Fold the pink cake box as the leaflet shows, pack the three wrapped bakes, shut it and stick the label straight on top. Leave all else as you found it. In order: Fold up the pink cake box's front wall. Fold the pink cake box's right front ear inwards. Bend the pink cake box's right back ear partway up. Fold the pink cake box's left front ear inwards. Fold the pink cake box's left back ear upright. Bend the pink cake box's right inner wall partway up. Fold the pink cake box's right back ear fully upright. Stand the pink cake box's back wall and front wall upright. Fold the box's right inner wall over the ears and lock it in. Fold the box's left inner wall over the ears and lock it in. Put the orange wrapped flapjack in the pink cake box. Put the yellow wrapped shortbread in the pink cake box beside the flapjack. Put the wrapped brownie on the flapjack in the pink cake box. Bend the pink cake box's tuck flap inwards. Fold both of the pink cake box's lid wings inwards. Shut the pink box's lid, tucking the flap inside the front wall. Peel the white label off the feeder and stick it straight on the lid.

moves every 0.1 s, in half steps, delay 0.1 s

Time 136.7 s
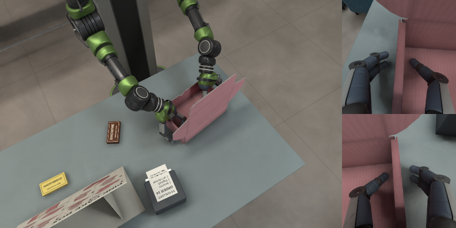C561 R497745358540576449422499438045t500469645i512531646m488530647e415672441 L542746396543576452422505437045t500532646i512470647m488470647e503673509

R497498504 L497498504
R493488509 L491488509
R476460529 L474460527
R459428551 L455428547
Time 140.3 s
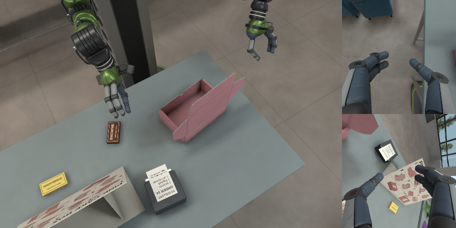C561 R453681350530551419494417445068t500457645i512542646m488542646e407672459 L589710434539583460414517451045t500532646i512470647m488470647e507673505

R406458445460456618500
R403462441480460620500 L502500516
R402466434498466619500 L499500504502500500500
R398470432516472607500
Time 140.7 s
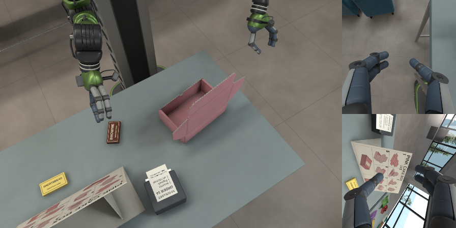C561 R438674341520549415557424470068t500457645i512542646m488542646e408672456 L591711441539584462414519453045t500532646i512470647m488470647e507673505

R396472432526478592500
R394472431534484575500
R394472433538488562500
R394472431540490548500
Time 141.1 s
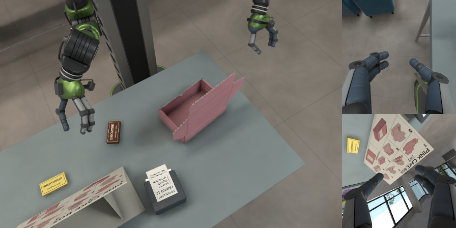C561 R421670330502566425590466472068t500457645i512542646m488542646e414672440 L591711441539584462414519453045t500532646i512470647m488470647e507673505

R400474434540492536500
R426480452529494522500
R457488474517498512500
L500498502
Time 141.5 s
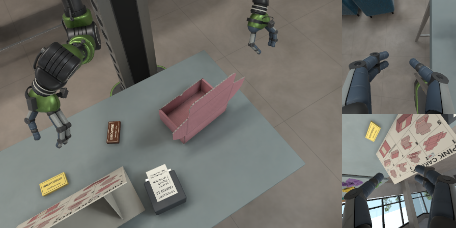C561 R406667321491579440595489472068t500457645i512542646m488542646e416669421 L591711441539584462414519453045t500532646i512470647m488470647e507673505

R496496501502500502500
hold
hold
hold
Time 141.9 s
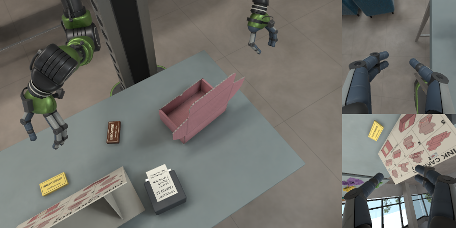C561 R405666320490580441596491472068t500457645i512542646m488542646e416669419 L591711441539584462414519453045t500532646i512470647m488470647e507673505

B500498501
B501493504
B501485509
B502476514
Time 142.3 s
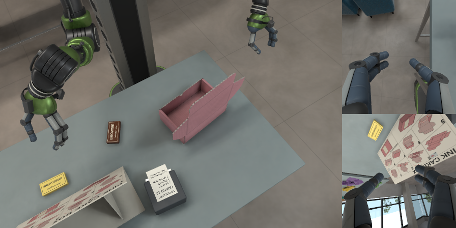C561 R405666319491580441596491473068t500457645i512542646m488542646e415669418 L591711441539584463414518452045t500532646i512470647m488470647e506673505

B502468519
R490504497 B503461523
B504454527
B505448530
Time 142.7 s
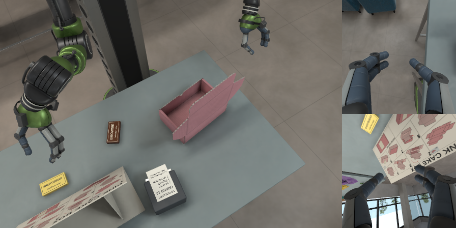C561 R404666308494580440597491478068t500457645i512542646m488542646e410669409 L582711441541584465417519447045t500532646i512470647m488470647e495673500

B506443534
B507439537
B507436539
B507433540
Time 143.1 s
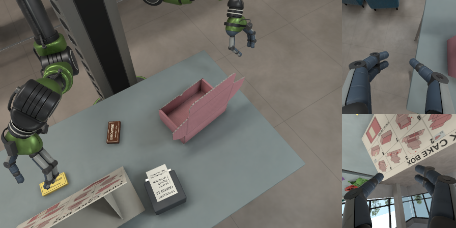C561 R404666289500580440599491488068t500457645i512542646m488542646e400669390 L568711439545584469423519439045t500532646i512470647m488470647e477673490

B507431541
B508430542
B507430542
B507431541
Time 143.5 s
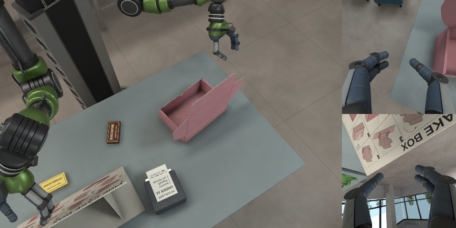C561 R407666266508580441600491500068t500457645i512542646m488542646e391669367 L551711435548584475431519430045t500532646i512470647m488470647e455673475

B507434539
B507437537
B506441535
B505446533
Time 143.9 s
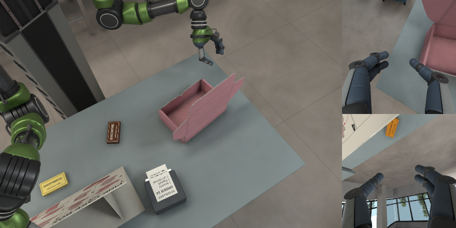C561 R412667245514580442599491512068t500457645i512542646m488542646e384669343 L536711429551584481439519423045t500532646i512470647m488470647e435673457

B505452529
B504458525
B503465521
B502473516
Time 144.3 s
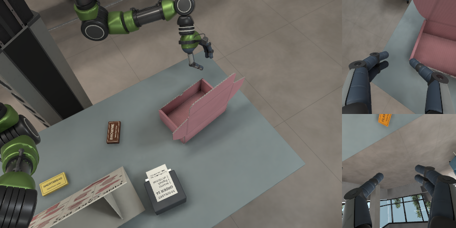C561 R417667230519580443598491520068t500457645i512542646m488542646e381669325 L526711424552584485446519418045t500532646i512470647m488470647e422673443

B502481511
B501489507
hold
hold
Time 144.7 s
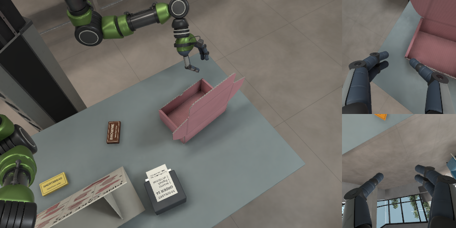C561 R419667225521580444597491523068t500457645i512542646m488542646e381669317 L522711422552584487448519416045t500532646i512470647m488470647e417673437

hold
hold
hold
hold
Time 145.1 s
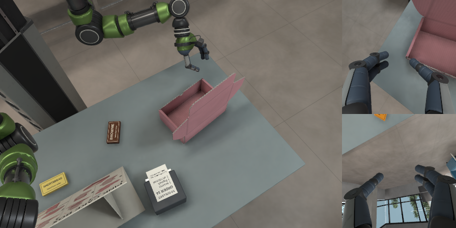C561 R420666226521580444597491523068t500457645i512542646m488542646e381669317 L522711423552584486448519416045t500532646i512470647m488470647e417673437

R490544485513510492500
R486586472528518484500
R488622466537524479500
R496634467539526479500
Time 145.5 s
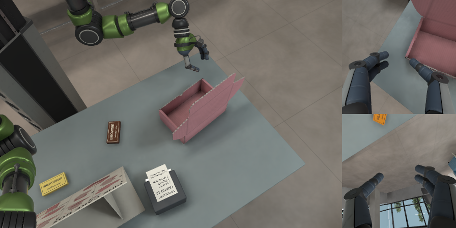C561 R418674223522584450597485516068t500457645i512542646m488542646e380668316 L522711422552584486448519416045t500532646i512470647m488470647e417673437

R506638473539526483500
R509638477540526489500
R509636481541526495500
R506634485540524501500
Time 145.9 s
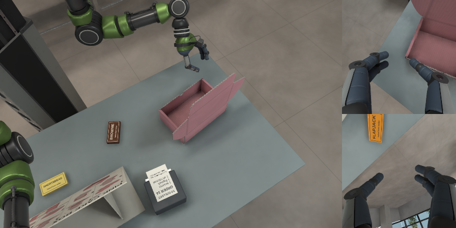C561 R419697219523591465597474498068t500457645i512542646m488542646e381667310 L522711422552584486448519416045t500532646i512470647m488470647e417673437

R503620492538522505500
R500606500535520509500
R495590509531518510500
R490580517527516512500
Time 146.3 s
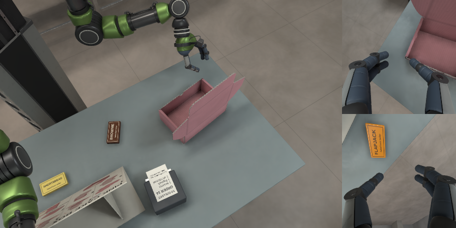C561 R420717217517597483596479480068t500457645i512542646m488542646e385662300 L522711422552584486448519416045t500532646i512470647m488470647e417673437

R485570524525514511500
R482564526524514513500
R482556530522512513500
R482548530520512513500
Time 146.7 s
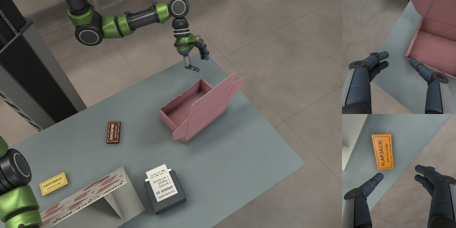C561 R418729221510599496595489470068t500457645i512542646m488542646e388658294 L522711422552584486448519416045t500532646i512470647m488470647e417673437

R487532524
R492518515507504505500
hold
R497500504
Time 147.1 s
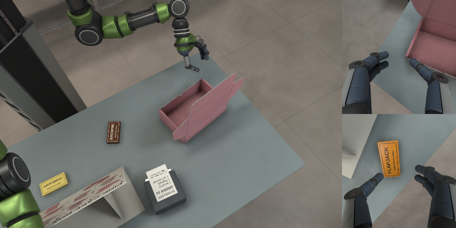C561 R416734224505600503594496466068t500457645i512542646m488542646e389655290 L522711422552584487448519416045t500532646i512470647m488470647e417673437

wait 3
R500498502
R502498502
hold
hold
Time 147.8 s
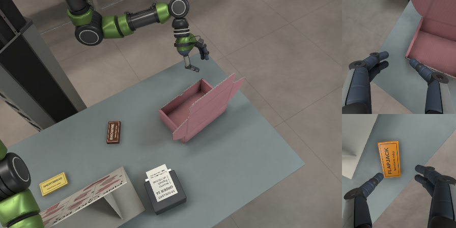C561 R416734225505600503594496466068t500457645i512542646m488542646e390655290 L522711422552584487448519416045t500532646i512470647m488470647e417673437

hold
R494508511512504500500
R489520523520506499500
R484532530520506501500
R482538532
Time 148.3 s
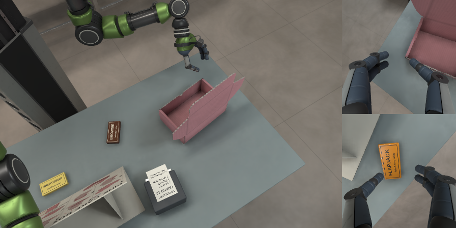C561 R416736226505600508593498464068t500457645i512542646m488542646e390653288 L522711422552584486448519416045t500532646i512470647m488470647e417673437

R484538526
R487534520
R492524513
hold
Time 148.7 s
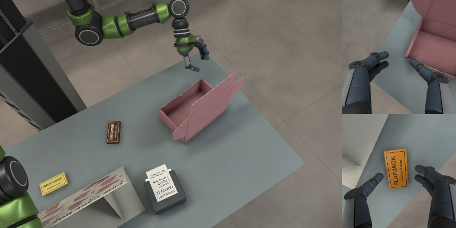C561 R413742230505599513593500463068t500457645i512542646m488542646e390653287 L522711422552584487448519416045t500532646i512470647m488470647e417673437

hold
hold
hold
R498510500498500500500t500504500i500496500m500496500
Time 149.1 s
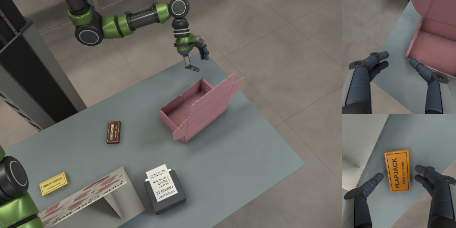C561 R413744231505599513593500463068t500457645i512542646m488542646e390653287 L522711422552584487448519416045t500532646i512470647m488470647e417673437

R498520498t500505500i500495500m500495500
R498520498t500505500i500495500m500495500
R498512500498500500500t500505500i500495500m500495500
Rt500505500i500495500m500495500
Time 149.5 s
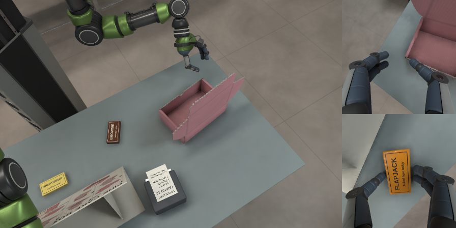C561 R413747230505599512593500463059t500462645i512538646m488537646e391651285 L522711422552584486448519416045t500532646i512470647m488470647e417673437

Rt500505500i500495500m500495500
Rt500505500i500495500
Rt500505500i500495500m500495500
Rt500501500i500500501m500495500
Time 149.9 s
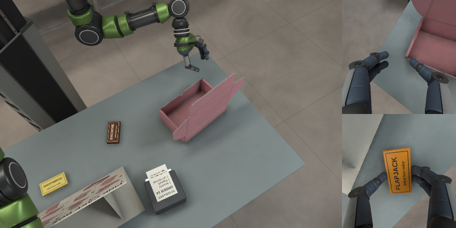C561 R413747230505599511593499463050t500467646i512533646m488534646e391651285 L522711422552584486448519416045t500532646i512470647m488470647e417673437

Rt500499500i500501500
Rt500502499i500498499m500499500
Rt500505499i500496499m500498500
Rm500499500
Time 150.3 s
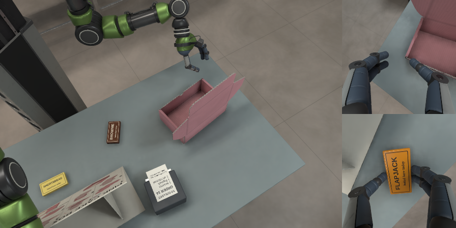C561 R413747230505599511593499463050t500467645i512533646m488534646e391652286 L522711422552584486448519416045t500532646i512470647m488470647e417673437

Ri500497500m500498500
hold
Rt500503500
R500492500
R503478492
R511460481
R521442466
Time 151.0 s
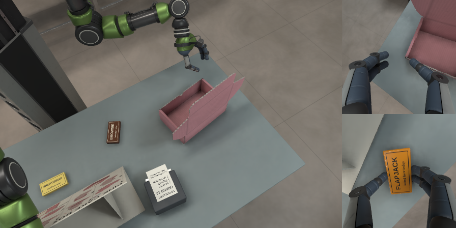C561 R413746230505599512593500463049t500468646i512533647m488534646e391652286 L522711422552584487448519416045t500532646i512470647m488470647e417673437

R526430457
R526424455
R524426457494496497500
R519432466481492489500
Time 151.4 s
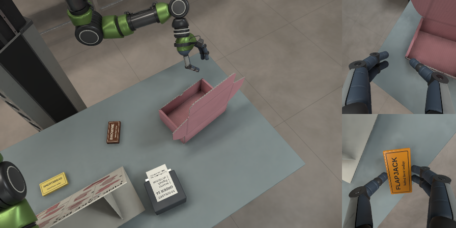C561 R417736224505599512593500463049t500468646i512533647m488534646e393647281 L522711422552584487448519416045t500532646i512470647m488470647e417673437

R516436474470486482500
R510432483464482479500
R508420487462480479500
R526422503461492475500
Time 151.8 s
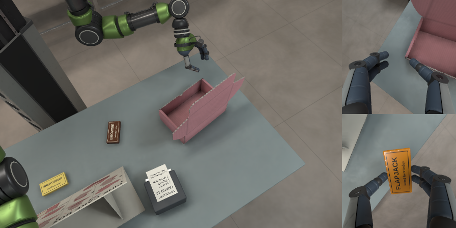C561 R420726218512599500594488469049t500468646i512533647m488534646e390654288 L522711422552584487448519416045t500532646i512470647m488470647e417673437

R561434528460512466500
R596450555463530457500
R616462570472540454500
R623470579482542455500
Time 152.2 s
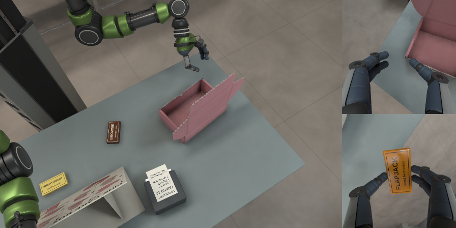C561 R428715220527594478590467472049t500468646i512533647m488534646e385663302 L522711422552584487448519416045t500532646i512470647m488470647e417673437

R622478581492542457500
R622484585499542460500
R622488587507542465500
R621490589510540469500
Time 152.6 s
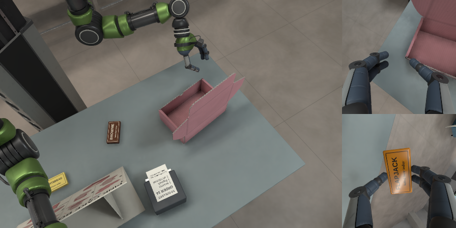C561 R448711232541583462571445457049t500468646i512533647m488534646e384666312 L522711422552584487448519416045t500532646i512470647m488470647e417673437

R619492590514540472500
R614494596517538476500
R612494600519538478500
R605496607521538481500
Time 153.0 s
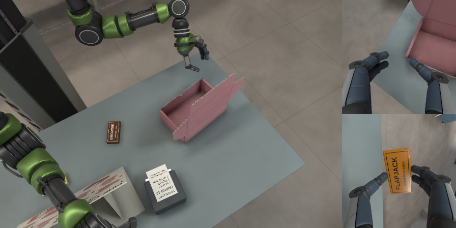C561 R468710245545578457550438439049t500468646i512533647m488534646e388667316 L522711422552584487448519416045t500532646i512470647m488470647e417673437

R600494612522538483500
R587494621522538485500
R574494629522536487500
R550494638522536487500
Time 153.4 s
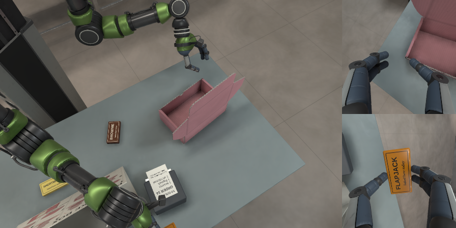C561 R485709263543579456529442424049t500468646i512533647m488534646e394666319 L522711422552584487448519416045t500532646i512470647m488470647e417673437

R525492643522536485500
R497490645524538485500
R471488643524538483500
R449488639524538485500
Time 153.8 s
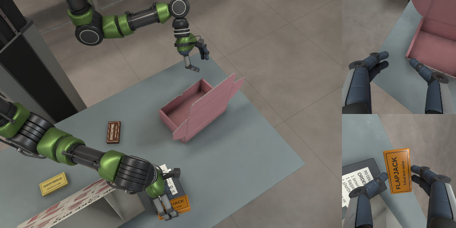C561 R492708285540581457508450414049t500468646i512533647m488534646e392667327 L522711422552584486448519416045t500532646i512470647m488470647e417673437

R436486635526538485500
R428484630528536488500
R423484627530536488500
R423482627530534490500
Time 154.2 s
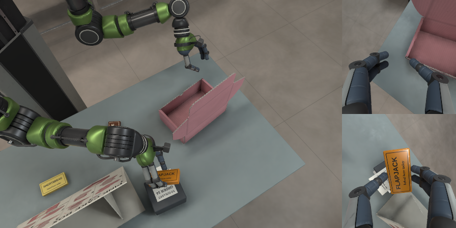C561 R483706307537584460485462408049t500468646i512533647m488534646e378671335 L522711422552584486448519416045t500532646i512470647m488470647e417673437

R426480629529530492500
R436478633531526492500
R450476637531522492500
R471482639533520494500
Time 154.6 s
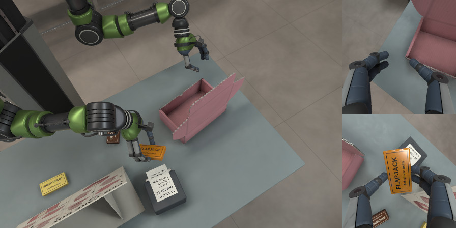C561 R472703328535588467467478408049t500468646i512533647m488534646e363673338 L522711422552584486448519416045t500532646i512470647m488470647e417673437

R497490641533520498500
R528506635532520502500
R556522626529524506500
R576540613529528512500
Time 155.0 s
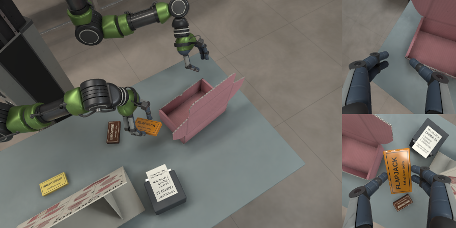C561 R470702351534592478456495410049t500468646i512533647m488534646e361673338 L522711422552584486448519416045t500532646i512470647m488470647e417673437

R591552601526532514500
R599560590522534517500
R604566582520538519500
R607568575515538520500
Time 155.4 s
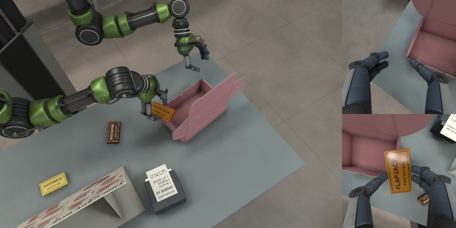C561 R484709368524596487442504419049t500468646i512533647m488534646e377672342 L522711422552584486448519416045t500532646i512470647m488470647e417673437

R612570571512540520500
R593558557508532517500
R560536536505520511500
hold
